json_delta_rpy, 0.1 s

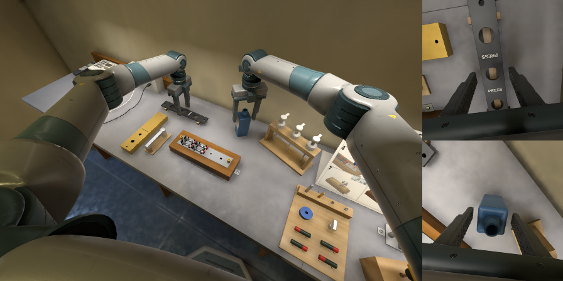R 721 66 103, 0 -1 -100, 45 -89 0, 77. L 755 387 37, 0 0 -100, 98 -20 0, 65. Base. Camera 130 26 663, 59 20 -78, 31 -95 0

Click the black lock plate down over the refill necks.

{"right": {"position": {"x": 0.3, "y": 0.1, "z": -0.9}}, "left": {"position": {"x": 0.0, "y": 0.3, "z": -0.7}}}
